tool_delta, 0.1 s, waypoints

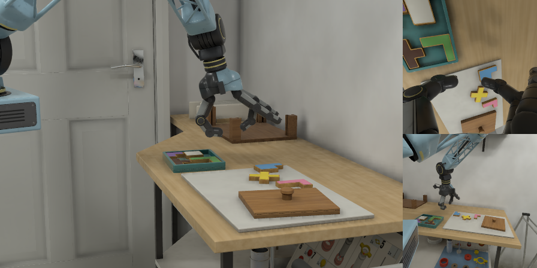R 81 329 1686, 24 97 7, 97 -25 2, 46, tips 0 -36 158, 30 124 157, 0 34 160, -30 122 159. Camera 438, 0 19 98, 100 1 0

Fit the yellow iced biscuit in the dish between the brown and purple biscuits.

R470520512504497506499t500500500i500500501m500499500r500503497
